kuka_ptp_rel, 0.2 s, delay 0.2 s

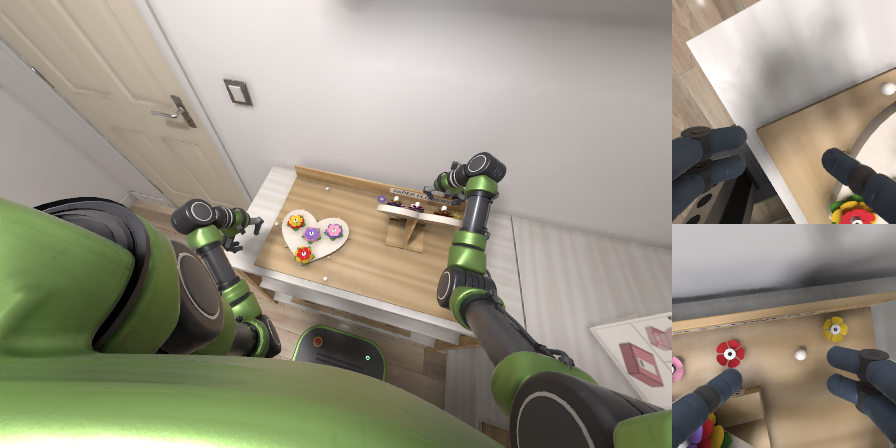R joints 3 32 77 32 -95 90, 711 -222 121, 26 -16 -95, -6 -99 15, 62, tips 0 -40 139, 12 39 140, -12 39 140. L joints 46 -6 128 41 -106 121, 355 406 111, 0 0 -100, 86 -50 0, 53, tips 0 36 133, 12 -34 134, -12 -35 135. Torso joints 621. Base. Camera 99 19 811, 49 14 -86, 28 -96 0

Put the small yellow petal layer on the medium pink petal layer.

R: PTP_REL {A1 3.68, A2 -0.48, A3 -2.89, A4 0.32, A5 3.62, A6 -5.41}
R: GRIP(62.0)
L: GRIP(53.6)
